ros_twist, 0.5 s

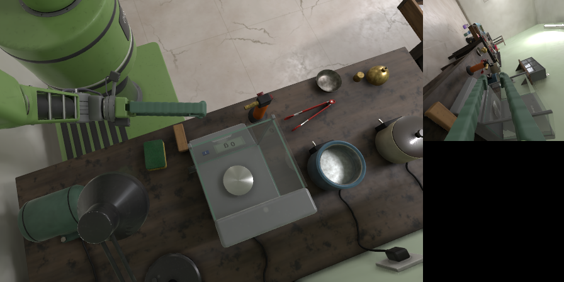R 323 -378 186, 94 -28 -18, 9 -33 94, 40. Camera 268 -670 860, 9 27 -96, 94 -34 -1

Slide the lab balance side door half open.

twist: {linear: {x: -0.190, y: -0.133, z: 0.036}, angular: {x: 0.21, y: 0.09, z: -0.45}}
gripper: {position: 0.040}
